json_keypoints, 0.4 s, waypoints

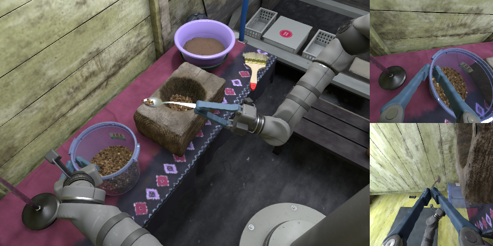R 548 -22 206, 91 34 24, 22 9 -97, 0. L 763 298 159, 70 -35 -61, -45 -89 0, 9. Camera 306 434 850, 31 -49 -81, -85 -52 -2
{"right": {"points": [438.7, -62.7, 178.0, 545.7, -22.7, 216.2, 550.1, -20.8, 196.3]}, "left": {"points": [678.3, 340.2, 233.1, 756.5, 284.9, 159.4, 769.3, 310.5, 159.3]}}

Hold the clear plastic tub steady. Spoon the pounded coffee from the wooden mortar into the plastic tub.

{"right": {"points": [476.1, 4.7, 182.9, 573.5, 63.9, 221.7, 577.5, 66.7, 202.3]}, "left": {"points": [678.1, 340.2, 233.0, 758.2, 288.9, 159.2, 767.2, 306.8, 159.2]}}
